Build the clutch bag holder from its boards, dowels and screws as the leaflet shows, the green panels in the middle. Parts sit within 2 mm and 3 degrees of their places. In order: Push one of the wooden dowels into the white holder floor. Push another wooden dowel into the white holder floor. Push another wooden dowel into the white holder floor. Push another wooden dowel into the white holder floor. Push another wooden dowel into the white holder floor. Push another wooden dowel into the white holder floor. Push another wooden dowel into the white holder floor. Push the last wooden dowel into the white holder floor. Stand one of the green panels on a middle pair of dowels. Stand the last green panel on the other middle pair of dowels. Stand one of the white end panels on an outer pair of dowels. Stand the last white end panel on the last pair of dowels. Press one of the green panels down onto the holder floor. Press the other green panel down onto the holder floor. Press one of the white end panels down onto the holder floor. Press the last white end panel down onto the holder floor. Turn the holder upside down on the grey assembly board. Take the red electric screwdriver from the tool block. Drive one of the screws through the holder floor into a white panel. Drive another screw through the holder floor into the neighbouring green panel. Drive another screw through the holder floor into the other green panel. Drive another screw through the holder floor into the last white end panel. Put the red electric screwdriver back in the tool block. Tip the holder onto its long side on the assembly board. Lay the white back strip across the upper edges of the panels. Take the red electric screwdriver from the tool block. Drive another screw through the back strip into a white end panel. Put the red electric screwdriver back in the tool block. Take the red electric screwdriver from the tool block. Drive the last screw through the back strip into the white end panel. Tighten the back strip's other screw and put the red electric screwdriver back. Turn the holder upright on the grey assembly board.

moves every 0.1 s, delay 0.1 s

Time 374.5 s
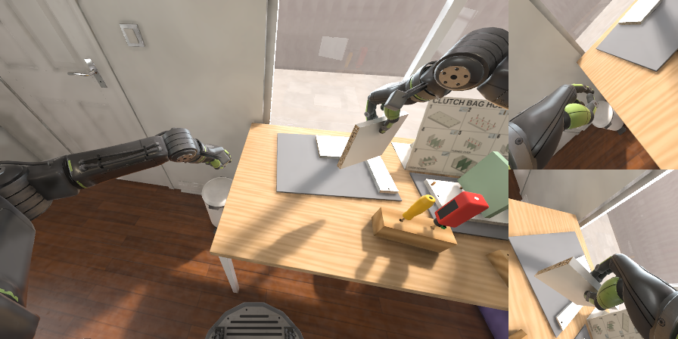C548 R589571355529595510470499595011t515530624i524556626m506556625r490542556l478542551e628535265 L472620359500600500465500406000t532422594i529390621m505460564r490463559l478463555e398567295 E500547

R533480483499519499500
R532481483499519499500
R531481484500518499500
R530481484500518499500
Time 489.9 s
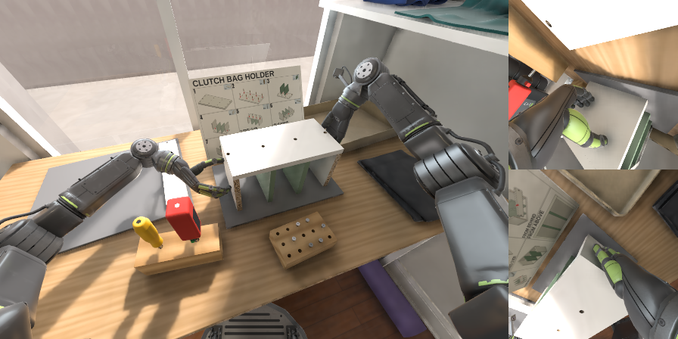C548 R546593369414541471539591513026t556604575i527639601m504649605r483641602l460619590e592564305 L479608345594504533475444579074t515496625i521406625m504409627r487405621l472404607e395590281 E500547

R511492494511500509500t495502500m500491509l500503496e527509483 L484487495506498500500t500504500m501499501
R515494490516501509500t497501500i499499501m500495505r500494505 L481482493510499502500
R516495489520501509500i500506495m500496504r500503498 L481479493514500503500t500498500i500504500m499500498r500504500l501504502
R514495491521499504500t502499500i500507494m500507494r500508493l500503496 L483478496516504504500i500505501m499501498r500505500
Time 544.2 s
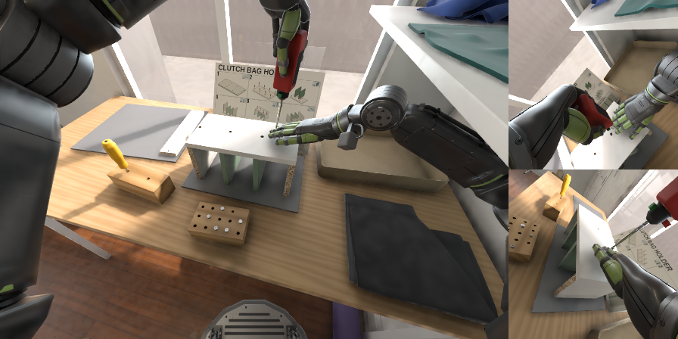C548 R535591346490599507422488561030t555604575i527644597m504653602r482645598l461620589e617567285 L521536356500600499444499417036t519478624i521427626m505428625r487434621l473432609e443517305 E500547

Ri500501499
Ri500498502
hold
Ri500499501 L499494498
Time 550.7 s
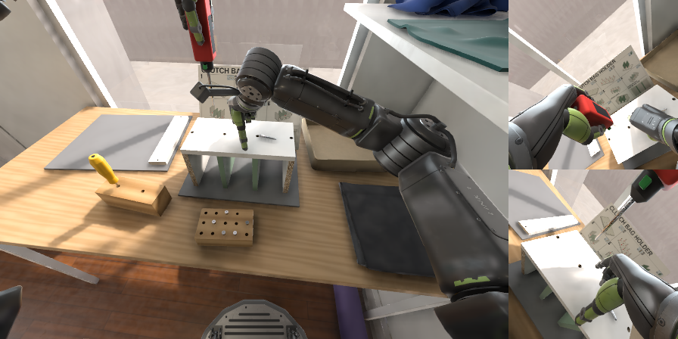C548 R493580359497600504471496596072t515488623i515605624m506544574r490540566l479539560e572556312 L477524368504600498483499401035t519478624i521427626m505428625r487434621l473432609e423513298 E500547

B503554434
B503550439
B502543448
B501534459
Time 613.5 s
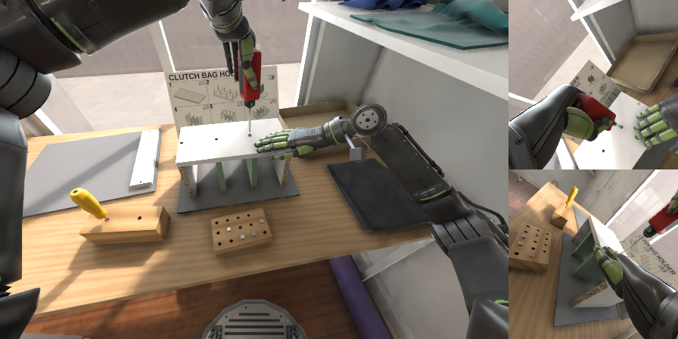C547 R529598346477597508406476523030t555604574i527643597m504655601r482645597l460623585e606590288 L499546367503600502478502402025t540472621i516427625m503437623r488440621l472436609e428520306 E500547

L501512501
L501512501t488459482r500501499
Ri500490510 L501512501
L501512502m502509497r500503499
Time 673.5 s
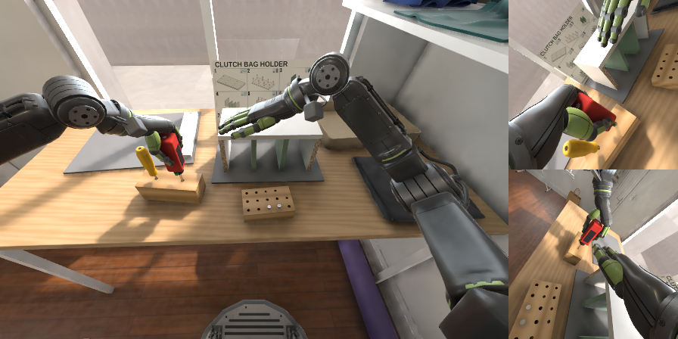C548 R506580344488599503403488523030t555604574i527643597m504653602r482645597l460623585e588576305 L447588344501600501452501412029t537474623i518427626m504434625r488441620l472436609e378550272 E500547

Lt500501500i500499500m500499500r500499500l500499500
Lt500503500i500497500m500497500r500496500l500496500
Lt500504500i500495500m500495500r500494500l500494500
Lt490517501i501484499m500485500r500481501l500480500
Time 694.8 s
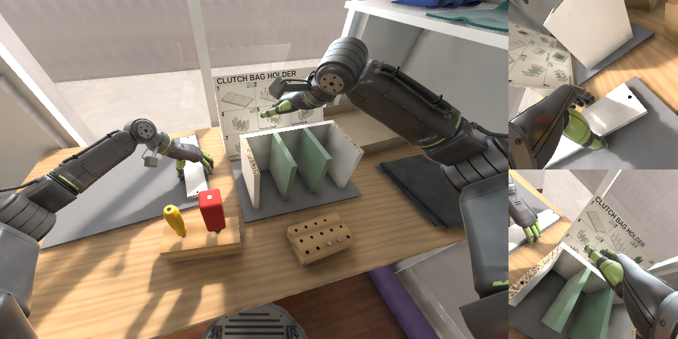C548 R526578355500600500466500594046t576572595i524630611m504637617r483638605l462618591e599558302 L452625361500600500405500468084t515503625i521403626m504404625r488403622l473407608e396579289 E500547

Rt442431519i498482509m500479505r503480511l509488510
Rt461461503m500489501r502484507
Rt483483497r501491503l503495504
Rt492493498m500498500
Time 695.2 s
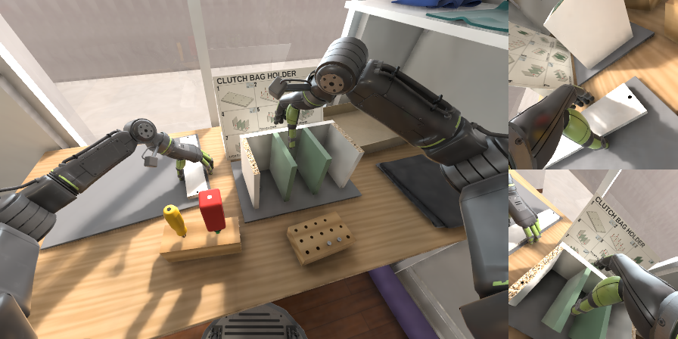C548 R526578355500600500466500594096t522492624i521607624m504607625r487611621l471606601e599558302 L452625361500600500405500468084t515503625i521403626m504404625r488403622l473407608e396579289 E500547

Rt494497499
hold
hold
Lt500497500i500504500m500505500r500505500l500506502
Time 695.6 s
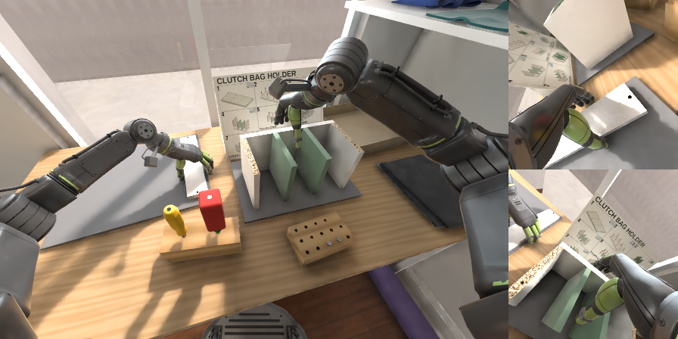C548 R526578355500600500466500594096t515488623i521606624m504606625r487607622l472604602e599558302 L452625361500600500405500468084t515503625i521403626m504404625r488403622l473407608e396579289 E500547

hold
Lt500497500i500504500m500505500r500505500l500505501
Lt500497500i500503500m500505500r500505500l499501499
Lt500497500i500504500m500505500r500505500l499499499
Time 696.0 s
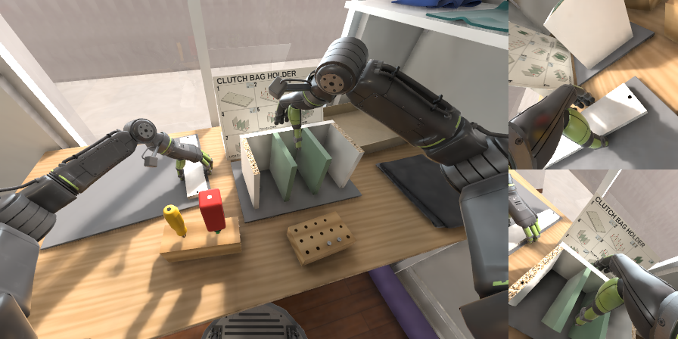C548 R526578355500600500466500594096t515488623i521606624m504606625r487607622l472604602e599558302 L452625361500600500405500468074t515499625i521409626m504410625r488409622l474417611e396579289 E500547

Lt500497500m500505500r500505500l499497498
Lt500502500i500504500m500505500r500505500
Lm500505500r500505500l499496498
Li500504500m499500500r500505500l499492498
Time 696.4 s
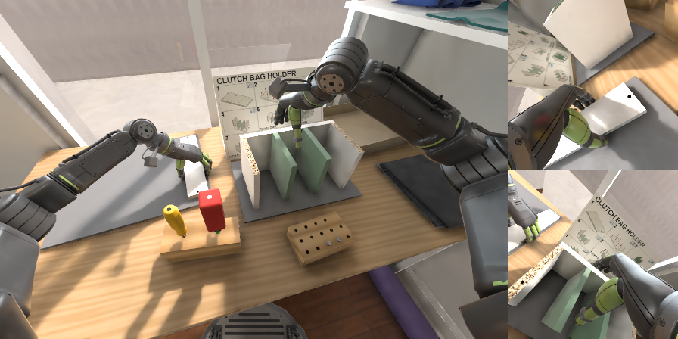C548 R526578355500600500466500594096t515488623i521606624m504606625r487607622l472604602e599558302 L452625361500600500405500468070t515499625i521413626m504415625r488416622l474418611e396579289 E500547

Lt500502500i500504500r500505500
Li500504500m500499500r500505500
Lt500502500i500504500r499500500
Li500504500r500499500
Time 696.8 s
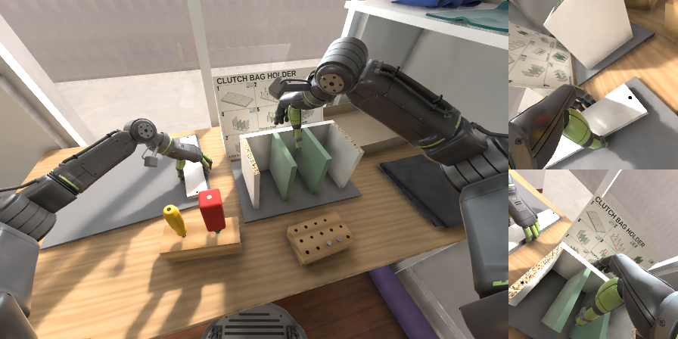C548 R526578355500600500466500594096t515488623i521606624m504606625r487607622l472604602e599558302 L452625361500600500405500468071t515502625i521418626m504414625r487420622l472410609e396579289 E500547

Lt500498500i500501500m500501500r500501500
Lt501483501i500508499m500505499
Lt502467499i500516498m500509499r500504499l500501500
Lt503457494i500523496m500512498r500506499l500502501
Lt502461494
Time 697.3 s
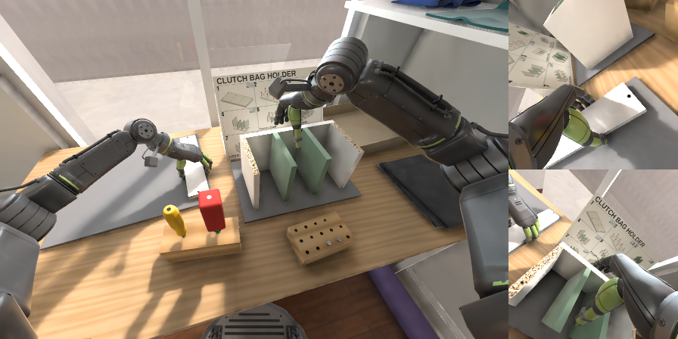C548 R526578355500600500466500594096t515488623i521606624m504606625r487607622l472604602e599558302 L452625361500600500405500468062t515495625i521419625m504416625r487419622l473410609e396579289 E500547

L499493499t501461493i500525495m500514498l500502501
L498484499i499526495r501508499l500501500
L499474499m500511498
L501470499r501508499l500499500e498486504
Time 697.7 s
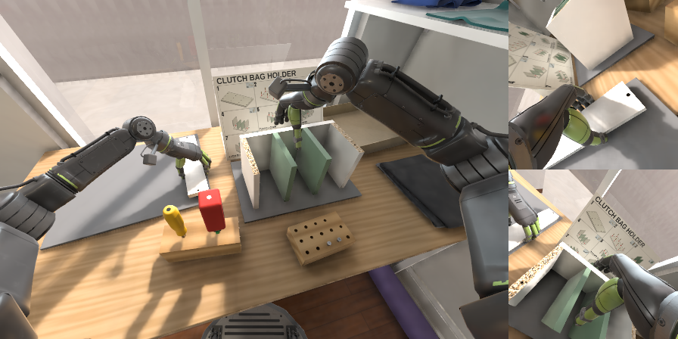C548 R526578355500600500466500594096t515488623i521606624m504606625r487607622l472604602e599558302 L452623361500600500405500468060t516494626i521419625m504419625r487419622l472413610e395578289 E500547

R501497499498501503500t500505501i500490501m500494500r500495500l500497502 L503467501497497497500
R502495500495504508500 L505466501492491492500
R502492501493506513500t500506501m500494501r500495500 L510463502488486489500t500460492
R501487501492507517500m500499501r500494500l500495502e506502496 L515460503486483487500
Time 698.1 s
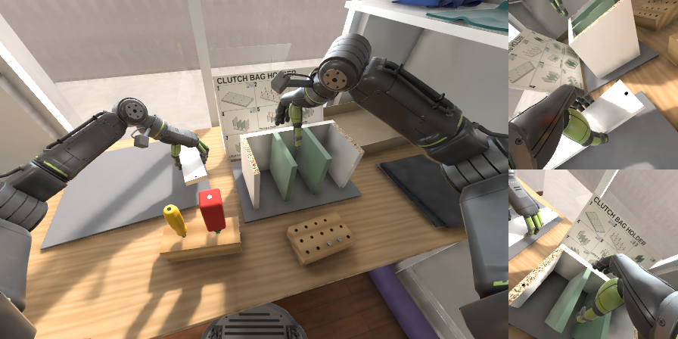C548 R526577355492600495470502595092t515492624i521597625m504601625r487602622l472602604e600559301 L453607361508599492409504459060t516494626i520419625m504419625r488420622l473413610e395572292 E500547

R501483502491507518500t500512502i500495501m500497500l500496502 L520456503485482485500
R502481501490507519500t500503500i500500501m500497499l500499501 L522456503484481484500
R501481501490508519500t500508501i500496501m500498500l500499500 L524456503484481485500
R500480501491508518500t500497499i500502500m500499500 L525455503484481485500t499460492e504489506
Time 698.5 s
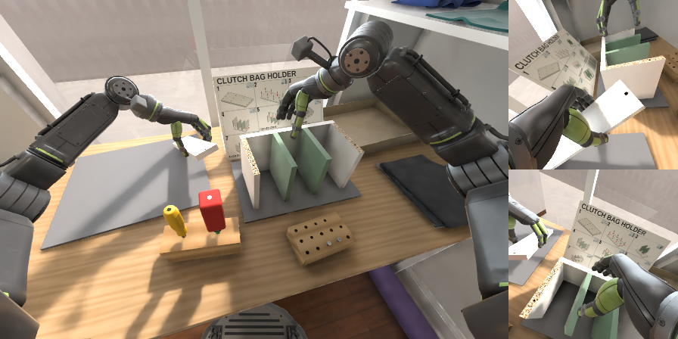C548 R525569356464592484479509597081t515500625i521595626m504597625r487597622l472599605e602561299 L463589362535590474425510434060t516494625i520419625m504419625r488420622l473413610e398569294 E500547

R500480501491508518500 L526455502484481484500e503490505
R500480501490508518500m500499500 L526456501484481484500e503491505
R499480501490507518500 L527456501484481484500e503490505
R499480501491507518500 L527457501484481485500
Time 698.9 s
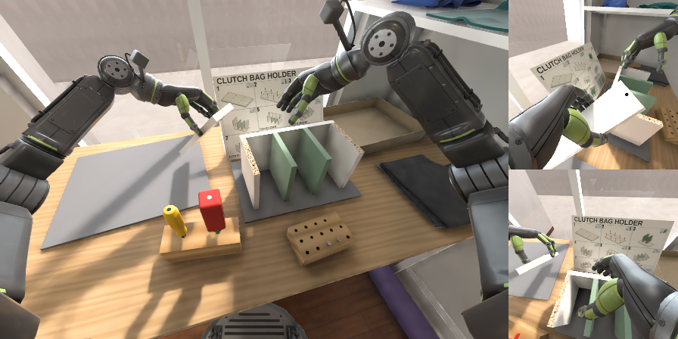C548 R523560357438575477487519597083t515498624i521596626m504597625r487597622l473594607e603562299 L475569363563571467449506414060t515494625i520420625m504419625r488420622l473413610e398564296 E500547

R499480501490508518500 L526458501483481485500
R499480500490508518500 L527458500483481484500
R499480500491507518500 L527458499484481484500
R499482500491507519500 L526459499484481484500
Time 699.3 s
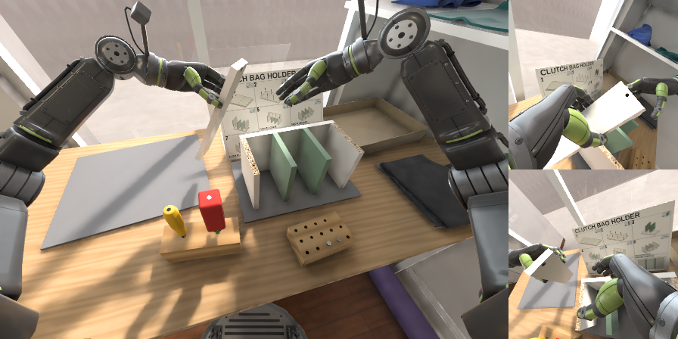C548 R522551357418552476491530595084t515498624i521596626m504597625r487597622l473594607e604565297 L488551363585545474475491404060t514494625i520420625m504419625r488420622l473413610e399559297 E500547

R498482500490508519500 L526461499483482484500e503479504
R498483499490508518500 L525463499483482484500
R498484499491508518500 L523466498484481484500
R498487499491507518500 L520470497484481484500i501523495
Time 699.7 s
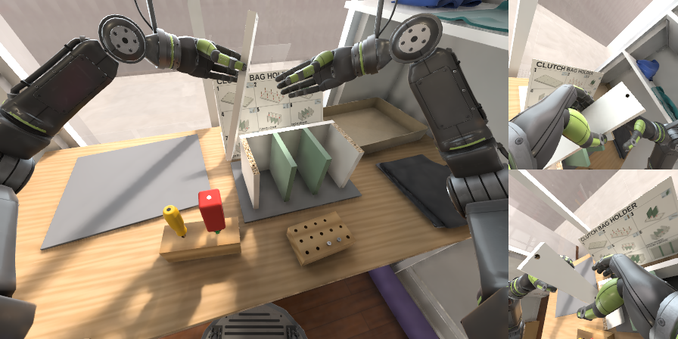C548 R521543358406527480492540591084t515498624i521596626m504597625r487597622l473594607e605569296 L498535364597522488495473404060t514495625i520420625m504419625r488419622l473413610e400552298 E500547

R498491499492506515500 L515477497485484486500
R499494499494505511500 L509487498488488490500
R499497499496503507500 L503494499493493494500
L500497499497497497500
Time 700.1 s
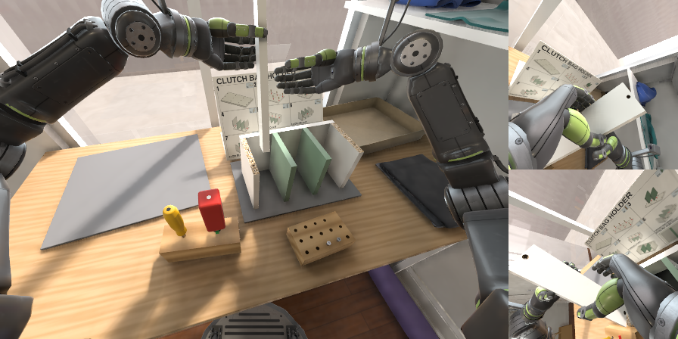C548 R520539358401503487490549587084t515498624i521596626m504597625r487597622l473594607e606574294 L505525364600502509509453412060t513495625i521420625m504419625r488419622l473413610e402545300 E500547

Lt504459493r500508499
hold
R500499498
hold
hold
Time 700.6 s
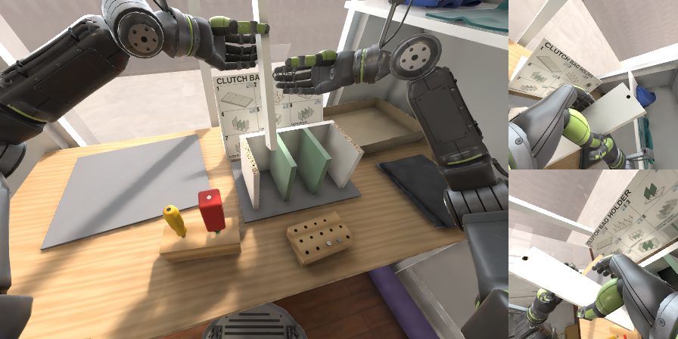C548 R520538358401500488490550586084t515498624i521596626m504597625r487597622l473594607e606575294 L506525364599500512510450414060t513495625i521420625m504419625r488419622l473413610e403545300 E500547

L499499498
Lt505459493
hold
hold
R493500499502499498500
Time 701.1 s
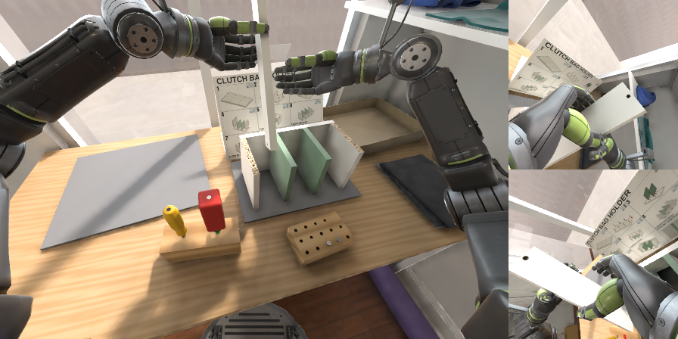C548 R520538358401500488490550586084t515498624i521596626m504597625r487597622l473594607e606575294 L505525364599500512510450414060t514495625i521420625m504419625r488419621l473413610e402545299 E500547

R486501499503498497500
R483500499502499497500
R484500498
R486499497
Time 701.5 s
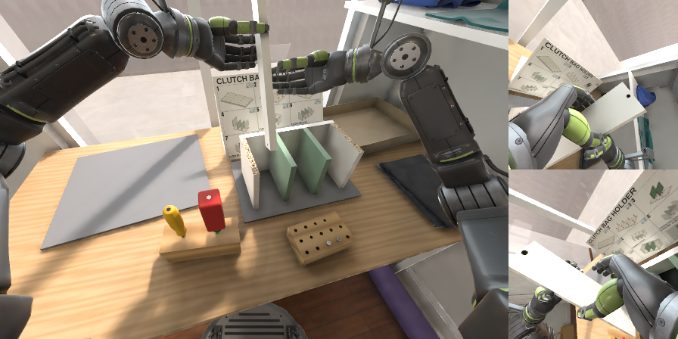C548 R514539358401504487490548587084t515498624i521596626m504597625r487597622l473594607e603574296 L505525364599500512511450414060t514495625i521420625m504419625r488420621l473413610e402545299 E500547

R488499496501500500500
R492499497 Lt505459493r499507499
hold
hold
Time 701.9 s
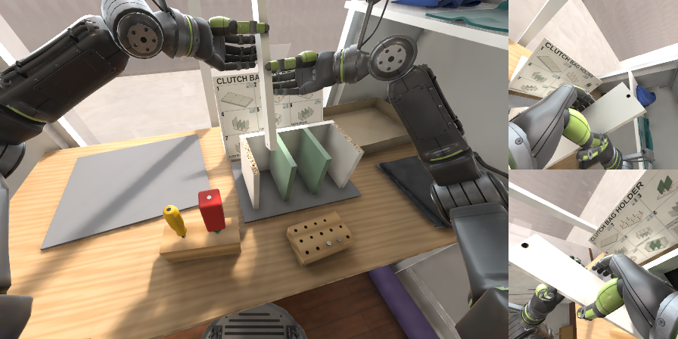C548 R510539358401504487490547588084t515498624i521596626m504597625r487597622l473594607e601574298 L505525364599500512510450414060t515495625i521420625m504420625r487420621l473413610e403545299 E500547

Rt500505500i500497500m500495500r500495500l499494502
hold
Rt500505500i500497500m500495500r500495500l500495501
Rt500499500i500497500m500495500r500495500l500500499
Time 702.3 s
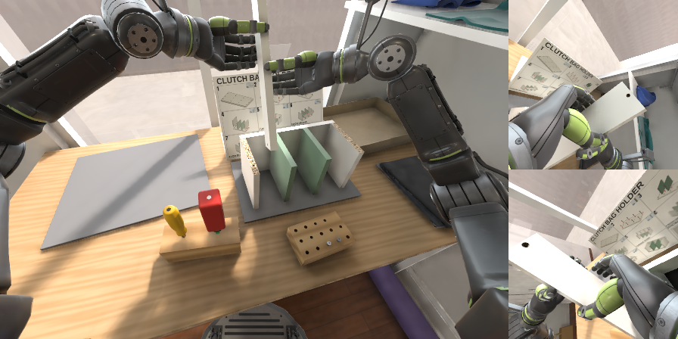C548 R510539358401504487490547588078t515500624i521593626m504593625r488593622l473586610e601574297 L505525364599500512511450414060t515495625i521420625m504420625r487420621l473413610e402545299 E500547

Ri500497500m500495500r500495500l499502499
Ri500497500m500495500r500495500l499503498
Ri500497500m500495500r500495500l499503498
Ri500497500m500495500r500495500l499503498
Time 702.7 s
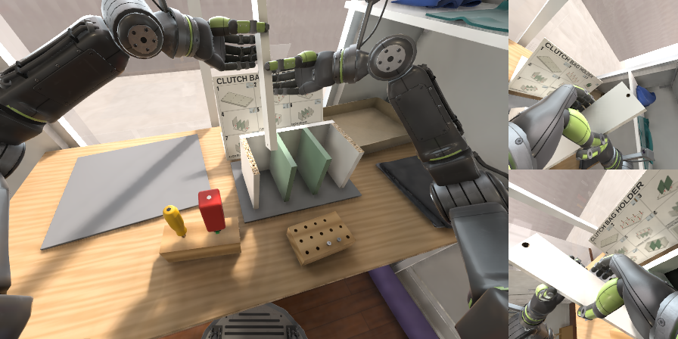C548 R510539358401504487490547588073t515499624i521589626m504586625r488586622l473583611e601574297 L505525364599500512510450414060t516495625i521420625m504420625r487420621l473413610e402545299 E500547

Ri500497500m500495500r500495500l499508498
Ri500497500m500495500r500495500
Ri500497500m500495500r500495500
Ri500496500m500495500r500495500
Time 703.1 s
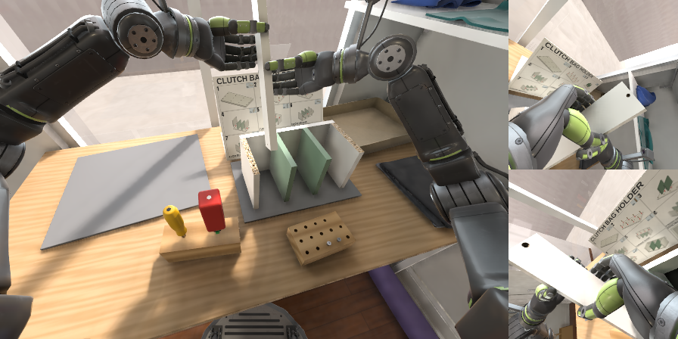C548 R510539358401504487490547588069t515499624i521586626m504580625r488580622l473588610e601574297 L505525364599500512510450414060t516495625i521420625m504420625r487420621l473413610e402545299 E500547

Rm500495500r500495500
Ri500496500m500501500r500495500
Ri500496500r500501500 Lt502458492i499523495m501509497r501507500
Ri500495500r500501500
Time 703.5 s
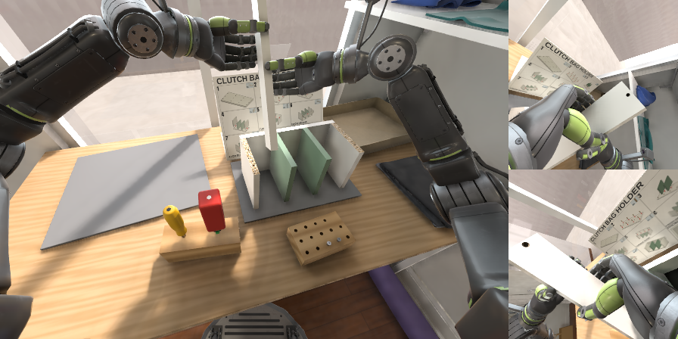C548 R510539358401504487490547588066t516498624i521582626m504577626r488575622l472590609e601574297 L505525364599500512510450414060t516495625i521420625m504420625r487420621l473413610e402545299 E500547

R500499498i500495500
Ri500494500
Rt500516501i500492499m500496499r500498500
Rt501532499i500485497m500492498r500496499l500499500
Rt502544494i499479494m500489497r500494499l500498501
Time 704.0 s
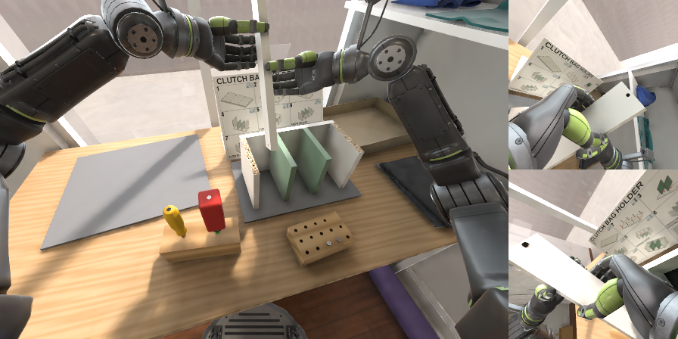C548 R510539358401504487490547588060t516502625i521577626m504577625r487576622l472589609e601574297 L505525364599500512510450414060t516495625i521420625m504420625r488420622l473413610e402545299 E500547

Ri499478494
Rt502542493i499477494m500489497l500498501
Rl500499500 Lt501459493
Rr501494499
Lt501468496i499518497m501507498r500505499
Lt500489500i500506500m500502500r500502500
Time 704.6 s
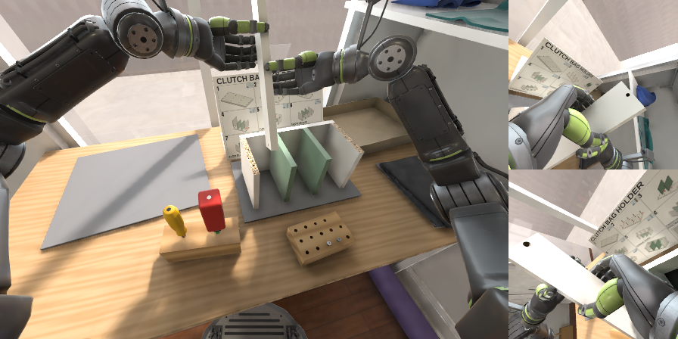C548 R510539358401504486490547588060t516502624i520577625m504577625r488576622l473584611e601574297 L505525364599500512510450414060t516495625i520420625m505419625r488420622l473413610e403545299 E500547

Lt500501500i500499500m500499500r500499500
Lt500503500i500497500m500497500r500497500l500497499
Lt500505500i500495500m500495500r500495500l500495498
L499499499t500513499i501483500m500482500r501487500l500489495
Lt500508499i501482499m500485500r500484500l500492497
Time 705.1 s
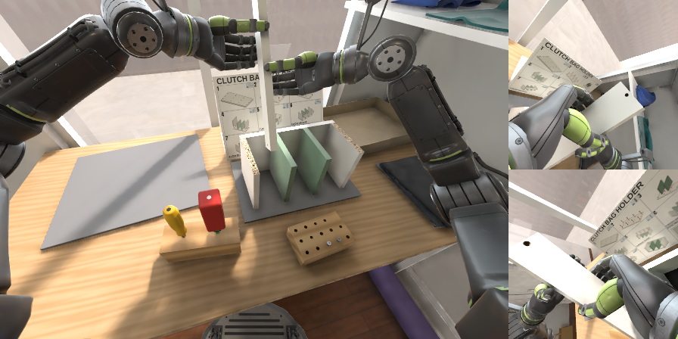C548 R510540358401504487490547588060t516503624i520577625m504577625r488576622l473584611e601574297 L505525364599500512510450414071t515500625i520414626m504414625r488415622l473411609e403545299 E500547

Lt500502499i501490499l499493497
L498500498t500498500i500499500m500499500l499495498
L491499497r500499500
L482499496
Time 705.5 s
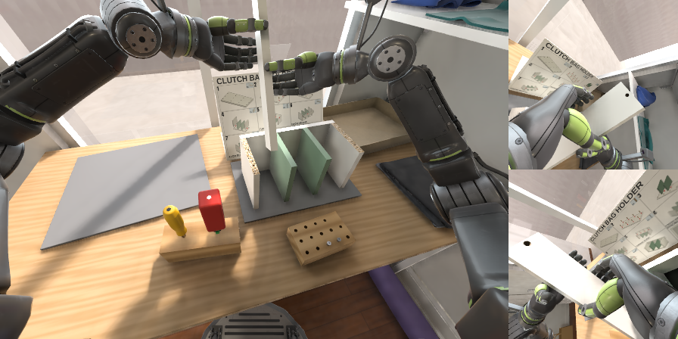C548 R510540358401504487490547588060t516503624i520577625m504577625r488576622l473584611e601574297 L504525364599500512510450414089t515505624i521401625m504401625r488401622l473403606e402545299 E500547

L475499495i500501500
R499498498t501541494r500494499l500504499 L471499495t500494500i500506500m500505500r500504500l500504502
R496497496e500496501 L470500494501501503500t500495500i500504500e483501485
R493494494 L471500493501503506500t500495500i500504500m500505500r500504500l500504502
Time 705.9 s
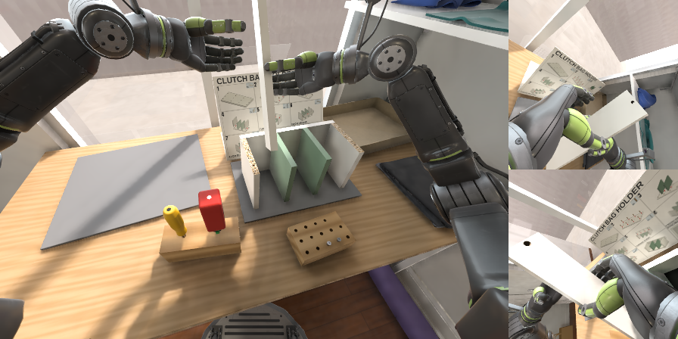C548 R510539357401504487490547588060t516503624i520577625m504577625r487576622l473587610e602573297 L492526362599502512511451414080t515501624i521406626m504406625r488404622l472404607e394547292 E500547

R485488487 L473501489502504510500t500495500i500504500m500505500r500504500l500504502
R476484480 L474505485503505514500i500504500r500504500
R471481476 L475506483504506515500t500495500i500501500m500501500r500504500
R470480475 L477506483504506516500t500483500i500508501m500504500
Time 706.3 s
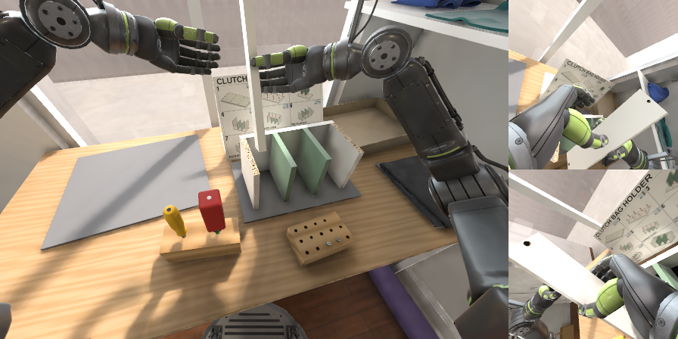C548 R500534350401504487490547588060t516503624i520577625m504577625r487576622l473588610e599570300 L480528357598520505513457411071t515496624i521410626m504410625r488409622l472408608e388546286 E500547

R471481476 L481505483504506516500t499500500i500501500m500501500
R474482478 L484505485504506515500t500505500
R481486484 L489504489503504512500
R489491490 L495502493502503509500
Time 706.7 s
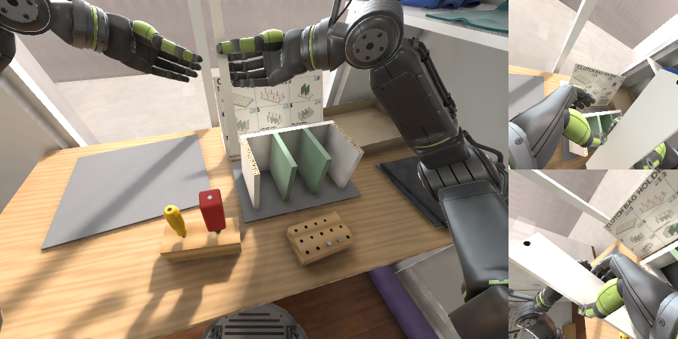C548 R489527342401505487490547588060t516503624i520577625m504577625r487576622l473588610e593564305 L472532351592540499515465408069t515495625i521411626m504411625r488410622l472408608e385545283 E500547

R496495495 L499500496501502505500
L501499498500501502500
Rt500541494m501489498
L501498499
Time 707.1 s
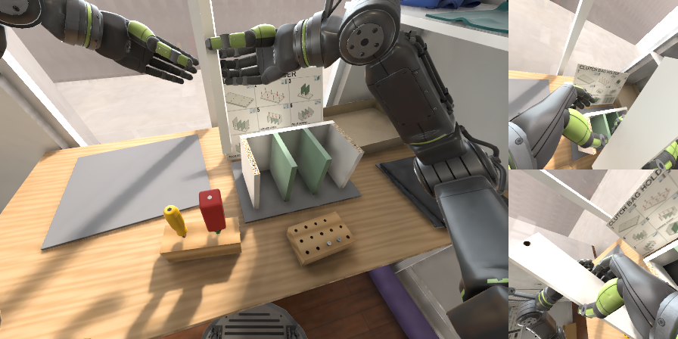C548 R488526341401505487490547588060t516503624i520577625m504577625r487576622l473588610e592563306 L471532350590544498515466407070t515496625i521411626m504411625r488410622l472408608e385544282 E500547

R501499498 L501499499
R501503498e501504500 L501503499e500503500
R501511499e501511500 L501512499e500511500
R501519499e501519499 L501519499e500519500
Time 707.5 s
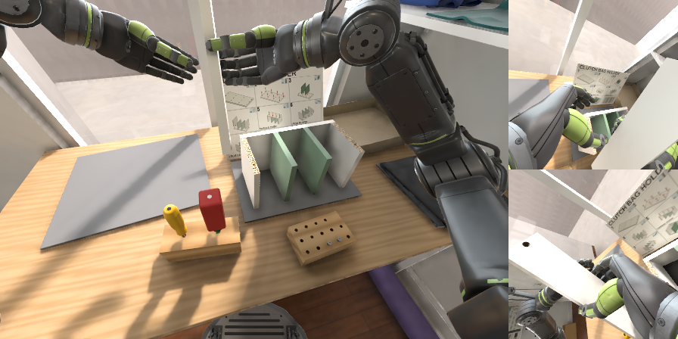C548 R488526340401505487490547588060t514503624i520577625m504577625r487577622l473588610e592563306 L471533350590544498514466407070t515496625i521411626m504411625r488410622l472408608e385544282 E500547

R501521499e501521499 L501521499e499520499
R501520499e501520499 L501520499e499519499
R501516498e500518500 L501516498e500517500
R501515498e500517500 L501514498e501517501
